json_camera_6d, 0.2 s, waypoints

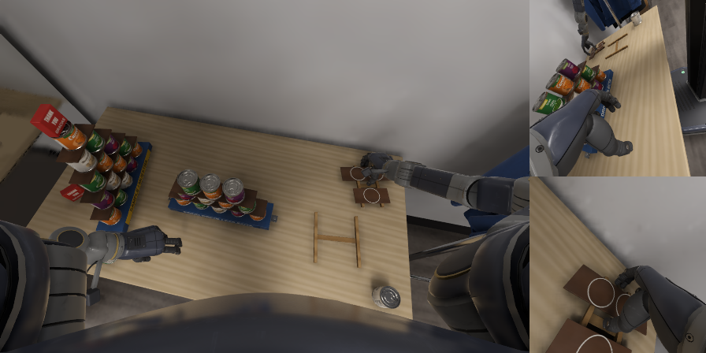R 387 -13 893, 0 45 89, -1 -89 45, 69, tips 15 5 124, 24 89 125, 6 89 126, -10 40 66, -22 39 59. L -290 218 669, 0 45 89, -95 28 -14, 68, tips 15 -5 125, 24 -88 125, 6 -88 125, -10 -40 66, -21 -39 59. Base. Head 0 63. Camera 812, 0 -45 -89
{"right": {"position": [0.387, -0.013, 0.893], "rotation": [-1.000, 0.003, -0.007, -0.005, -0.893, 0.449], "gripper": 0.069, "thumb": [0.015, 0.005, 0.124], "index": [0.024, 0.089, 0.125], "middle": [0.006, 0.089, 0.126], "ring": [-0.010, 0.040, 0.066], "little": [-0.022, 0.039, 0.059]}, "left": {"position": [-0.290, 0.218, 0.669], "rotation": [0.316, 0.847, -0.427, -0.949, 0.282, -0.142], "gripper": 0.068, "thumb": [0.015, -0.005, 0.125], "index": [0.024, -0.088, 0.125], "middle": [0.006, -0.088, 0.125], "ring": [-0.010, -0.040, 0.066], "little": [-0.021, -0.039, 0.059]}, "base": [0.000, 0.000, 0.000], "head": [-0.002, 1.100]}

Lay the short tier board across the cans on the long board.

{"right": {"position": [0.387, -0.013, 0.895], "rotation": [-1.000, 0.003, -0.006, -0.005, -0.893, 0.449], "gripper": 0.059, "thumb": [0.015, 0.012, 0.124], "index": [0.024, 0.081, 0.125], "middle": [0.006, 0.081, 0.126], "ring": [-0.010, 0.040, 0.066], "little": [-0.021, 0.039, 0.059]}, "left": {"position": [-0.290, 0.218, 0.669], "rotation": [0.316, 0.847, -0.428, -0.949, 0.283, -0.141], "gripper": 0.069, "thumb": [0.015, -0.005, 0.125], "index": [0.024, -0.088, 0.125], "middle": [0.006, -0.088, 0.125], "ring": [-0.010, -0.040, 0.066], "little": [-0.021, -0.039, 0.060]}, "base": [0.000, 0.000, 0.000], "head": [-0.002, 1.100]}
